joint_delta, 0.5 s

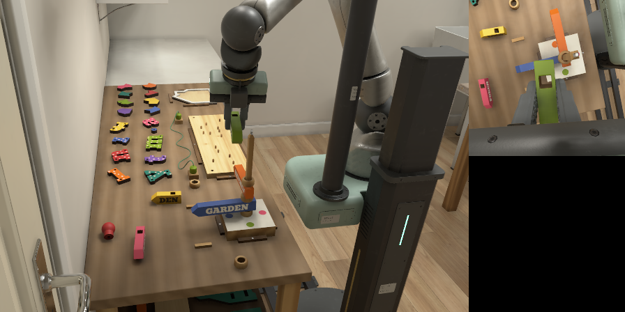R joints -64 21 63 101 -30 84 -37, -84 409 297, 30 -4 -95, -15 -99 0, 19. Torso joints 477. Base. Camera -915 607 679, 86 -21 -48, -21 -98 4

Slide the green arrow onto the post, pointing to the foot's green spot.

R656391603610558422370481 B500500500
